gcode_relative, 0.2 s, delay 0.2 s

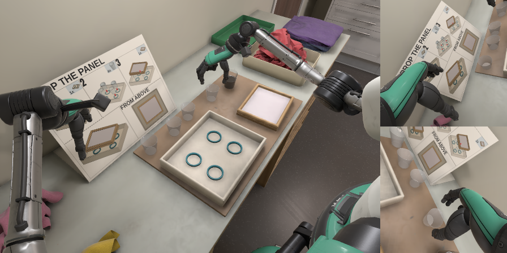R 678 -211 105, -1 -1 -100, 67 75 -1, 68, tips 15 5 125, 24 89 125, 6 88 125, -10 40 67, -21 39 60. L 607 297 215, 0 -1 -100, -88 48 -1, 96, tips 15 12 123, 21 -106 124, 4 -106 125, -13 -107 122, -28 -104 102. Camera 149 355 666, 52 -45 -73, -64 -77 2

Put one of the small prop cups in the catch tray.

T1 G91 G1 X1.2 Y0.4 Z-9.3 A0.0 B0.0 C0.0 S67.8
